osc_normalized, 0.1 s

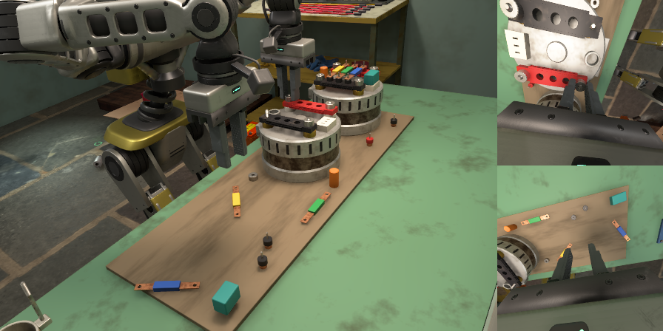R 510 -290 1033, 0 0 -100, 3 -100 0, 31. L 403 35 991, 0 0 -100, -100 3 0, 19. Base. Camera 890 -689 1338, -56 64 -52, 79 61 -10

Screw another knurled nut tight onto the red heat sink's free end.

[0.000, 0.000, 0.000, 0.000, 0.000, 0.000, 0.44, 0.000, 0.000, 0.000, 0.000, 0.000, -0.313, 0.76, 0.000, 0.000, 0.000]
